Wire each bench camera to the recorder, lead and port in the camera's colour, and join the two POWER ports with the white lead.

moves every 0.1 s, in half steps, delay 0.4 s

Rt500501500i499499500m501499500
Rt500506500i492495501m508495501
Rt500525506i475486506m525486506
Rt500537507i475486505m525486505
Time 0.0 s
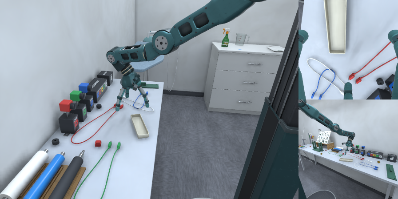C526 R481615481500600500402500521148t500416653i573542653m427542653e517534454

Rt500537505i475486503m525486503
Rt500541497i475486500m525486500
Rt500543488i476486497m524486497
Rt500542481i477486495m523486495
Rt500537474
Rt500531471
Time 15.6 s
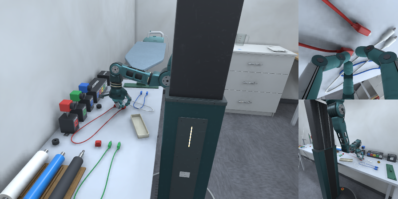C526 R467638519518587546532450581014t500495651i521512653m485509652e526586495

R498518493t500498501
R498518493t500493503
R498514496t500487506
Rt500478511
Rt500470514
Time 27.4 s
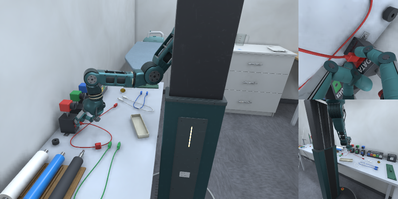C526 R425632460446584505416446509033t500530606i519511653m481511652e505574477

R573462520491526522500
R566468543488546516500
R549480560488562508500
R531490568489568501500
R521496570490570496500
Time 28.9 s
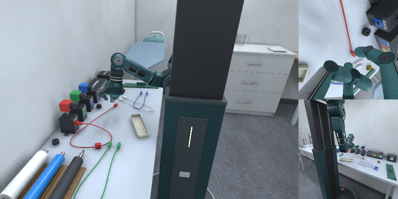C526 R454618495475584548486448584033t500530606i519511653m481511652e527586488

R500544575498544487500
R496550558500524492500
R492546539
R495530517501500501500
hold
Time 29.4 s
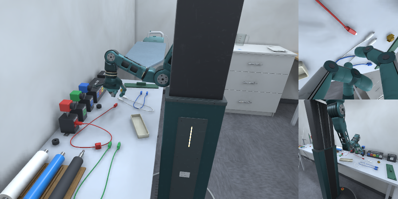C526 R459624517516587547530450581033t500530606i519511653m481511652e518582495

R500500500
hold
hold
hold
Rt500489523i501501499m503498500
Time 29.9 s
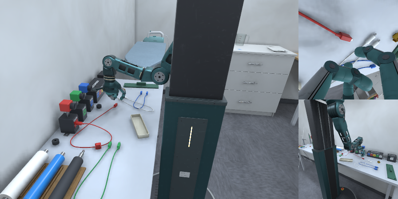C526 R458630522519586547532449580033t500530606i519511653m481511652e517582497

Rt500476535
Rt500473534
Rt500479520i501500500
Rt500488510
Rt500493506
Rt500497502
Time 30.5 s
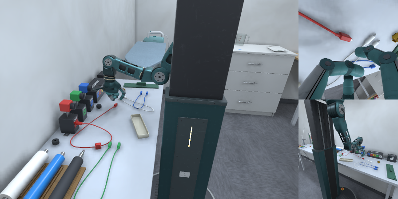C526 R458630522519586547532449580018t500510638i520512652m484509652e517582497

Rt500502497
Rt500502497
Rt500497502
hold
hold
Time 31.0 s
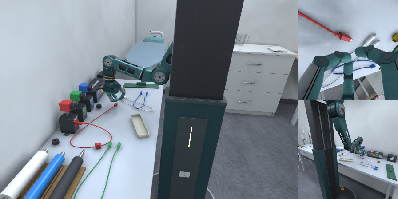C526 R458630522519586547532449580012t500499648i520512652m484509652e517582497

R488506505504500514500
R475512513510500528500
R470516516513500536500
R468516515513498536500
R478518510511498526500
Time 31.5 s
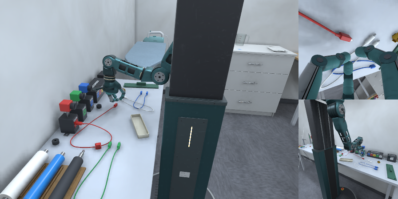C526 R457630522516586548534450580014t500496650i520512652m484509652e518582497

R489520503506500514500
R497516500
R500512500
R503510500
R504510498
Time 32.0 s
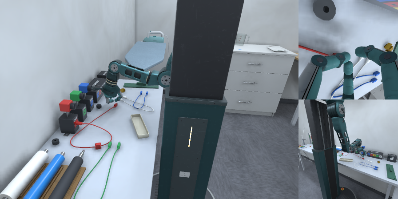C526 R450635525496583556546452575014t500496650i520512652m485509652e525585495

R504506498497500495500
R507504498494500486500
R508506497490500481500m499501501
R508506497492500479500m497502502
R510506495492500479500m495503503
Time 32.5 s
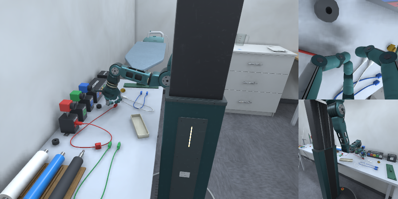C526 R451637525496583556545452575014t500496650i520512652m485508652e526585495

R511508497492500479500m493504504
R511508497492500479500m492505504
R510506498492500482500m497502501
R511500497495500488500t500499501m502499499
R512500495m505497497
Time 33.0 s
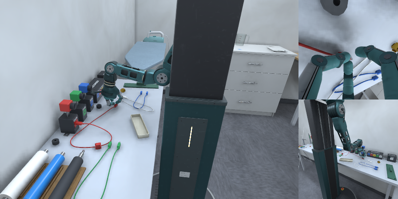C526 R453638524511586550537450579015t500496650i520512652m483510654e518582497

R512498495t500498502
R512498495t500499501
hold
Rt500499499
Rt500500498
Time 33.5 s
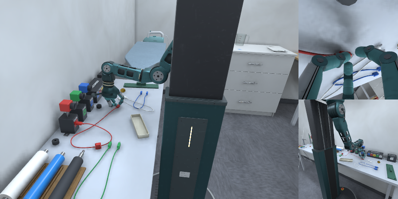C526 R456639523518586547532450580015t500495651i520512652m483510653e516581498

Rt500500499
Rt500501500
hold
R501500499500498500500
R501502499500494500500
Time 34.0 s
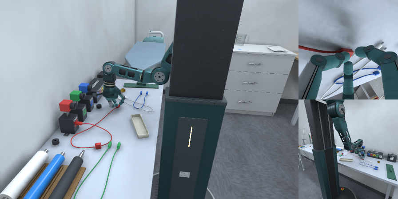C526 R457639523519586547532450580015t500495650i520512652m484509652e517582497

R503506497500492500500
R501510496
R500516494t500499501
R501518493t500496502
R500518494t500490505
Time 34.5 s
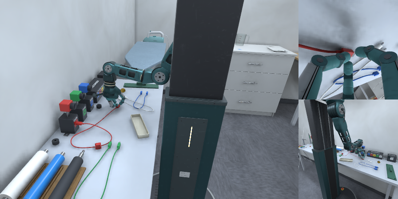C526 R457639522517586547529450581014t500496650i520512652m484509652e518582497

R501514496t500483509
Rt500474513
Rt500470513m501499500
Rt500463514
Rt500498500i493496500m502499500
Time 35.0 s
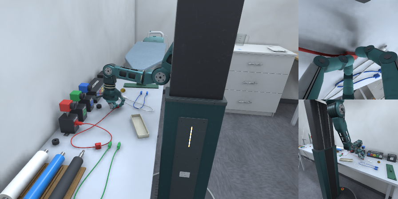C526 R457641521516586548529449581014t500503645i520512652m484509652e517582497

Rt500522477
Rt500527470
Rt500522474m501499500
Ri496498500m503498500
Ri494497499m504497500
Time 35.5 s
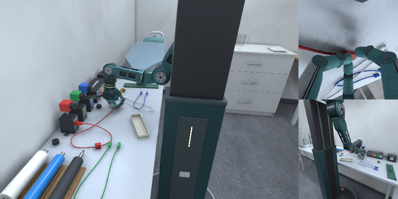C526 R457642521516586548529450581011t500505643i516509652m485508652e518582497

Ri493496499m505497500
Ri491495497m506497498
Ri490494495m506496497
Ri490494494m507496496
Ri490494493m507496494
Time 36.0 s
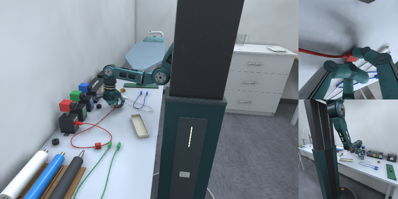C526 R457642521516586548529450581025t500527617i515509654m485508653e518582497

hold
hold
Rt500501497i498499500m501499500
Rt500502490i480489487m519489490
hold
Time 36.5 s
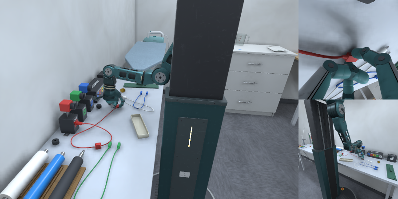C526 R457642521517586548529450581024t500527617i514508653m485509653e518582497

hold
Rt500501498i482490489
hold
hold
hold
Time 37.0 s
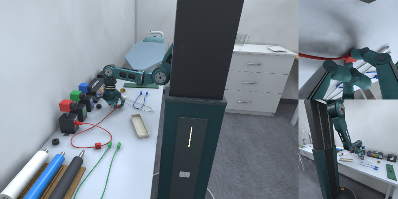C526 R457642521517586547529450581024t500529607i513507651m485509652e518582497

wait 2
R498470511
R496438526500498500500
R492414542499484501500
R494412548500468503500
R496428547505450510500
R498454541509440516500
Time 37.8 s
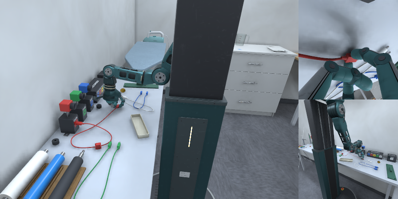C526 R457639522516586548529450582025t500530607i513507651m485509652e517582498

R501474538514434518500
R501482538517432517500
R501488535518432513500
R499492534519434509500
R496492531520436505500
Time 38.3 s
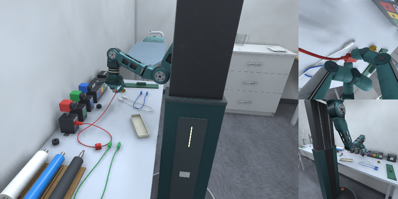C526 R455622532495586551505449586025t500530607i513507651m485509652e520583500

R496494531520436502500
R496494531520436499500
R498494533520436496500
R493494534518436492500
R488498535515438489500
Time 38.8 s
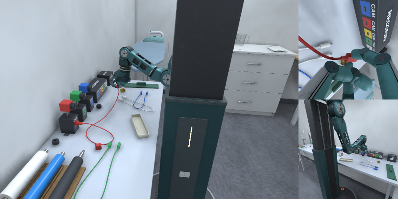C526 R454618542453575547461434565025t500530607i513507651m485509652e531586501

R472512531507444483500
R459526528499454477500
R456528520493474478500
R462526509489490482500
R479516500494498489500
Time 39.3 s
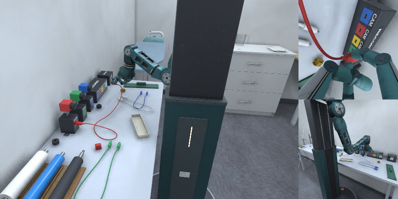C526 R451617550436572526432431525025t500530607i513507651m485509652e527584507

R493504499
hold
hold
hold
hold
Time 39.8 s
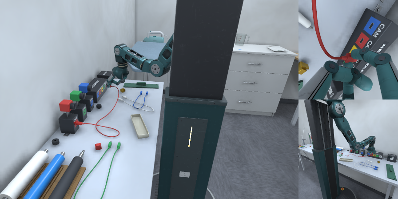C526 R443624553445582512419443515025t500530607i513507651m485509652e516578514

R495512493499500499500
R491524486497500497500
R486534480496500496500
R482538478495500493500
R479532484
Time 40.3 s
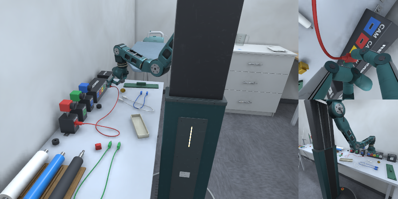C526 R443623553444582512419443516025t500530607i513507651m485509652e516578514

R478520491
R483510498
R487504499
R489500501
R489500501499500499500
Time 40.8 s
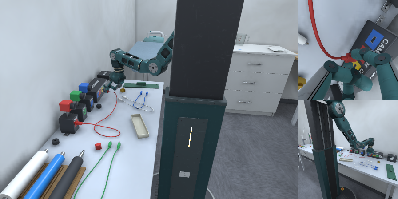C526 R439632549448585509417447517025t500530607i513507651m485509652e511575514

R492500503
R495500506
R495500503
R492500500
R489500501500500503500
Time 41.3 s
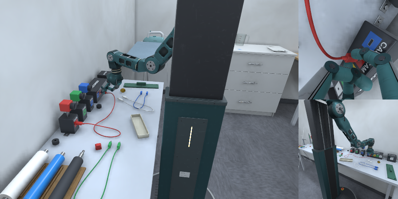C526 R436633549448585509417448518025t500530607i513507651m485509652e508573515

R487500502502500504500
R487500502502500504500
R486500501502500504500
R485500502500500506500
hold
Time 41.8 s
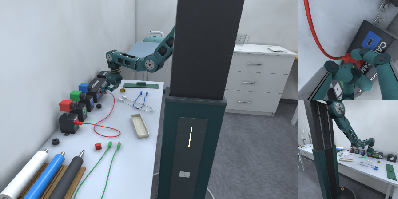C526 R435633549448585509417448518024t500530607i513507651m485509652e508573515

R483498504500500497500
R482496502499500489500
R482496502499500489500
hold
R485504502501498511500
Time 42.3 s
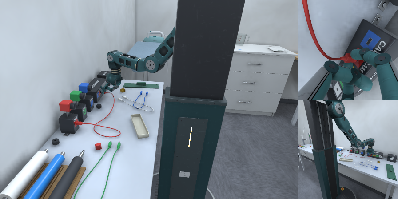C526 R435633549446584509418446518024t500530607i512507651m485509652e508573515

R487508502503498524500
hold
R485500502503500505500
R482496502501500490500
R480494501499500483500
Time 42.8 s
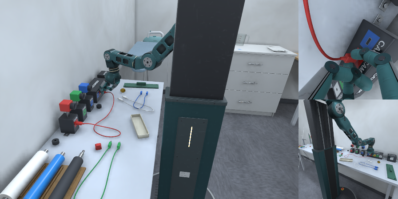C526 R434633549448585509417448518024t500530607i512507651m485509652e508573515

R482498502498500496500
R485502502501500514500
R485504502502498513500
R485500502501498501500
hold
